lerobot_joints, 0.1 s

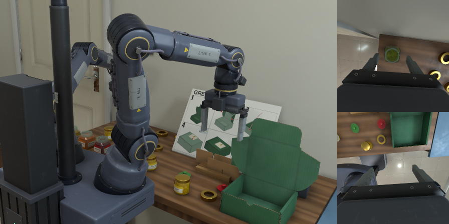R joints 15 -21 -11 114 -22 78 -22, 231 -398 293, 0 0 -100, 0 -100 0, 110. L joints 10 57 -18 45 0 59 -17, 678 407 117, 24 1 -97, 5 -100 0, 78. Torso joints 540. Base. Camera -708 -857 686, 78 54 -31, 58 -81 4
{"right_j1.pos": 14.7, "right_j2.pos": -20.5, "right_j3.pos": -11.0, "right_j4.pos": 113.5, "right_j5.pos": -22.3, "right_j6.pos": 78.5, "right_j7.pos": -22.4, "right_grip.pos": 100, "left_j1.pos": 10.2, "left_j2.pos": 56.7, "left_j3.pos": -17.8, "left_j4.pos": 45.2, "left_j5.pos": 0.2, "left_j6.pos": 59.0, "left_j7.pos": -17.4, "left_grip.pos": 71, "t1.pos": 539.8, "forward.pos": 0.0, "left.pos": 0.0, "turn_left.pos": 0.0}

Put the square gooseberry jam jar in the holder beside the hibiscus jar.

{"right_j1.pos": 14.7, "right_j2.pos": -20.5, "right_j3.pos": -11.0, "right_j4.pos": 113.5, "right_j5.pos": -22.3, "right_j6.pos": 78.5, "right_j7.pos": -22.4, "right_grip.pos": 100, "left_j1.pos": 10.5, "left_j2.pos": 57.4, "left_j3.pos": -17.6, "left_j4.pos": 44.7, "left_j5.pos": 0.4, "left_j6.pos": 57.9, "left_j7.pos": -17.6, "left_grip.pos": 71, "t1.pos": 539.8, "forward.pos": 0.0, "left.pos": 0.0, "turn_left.pos": 0.0}
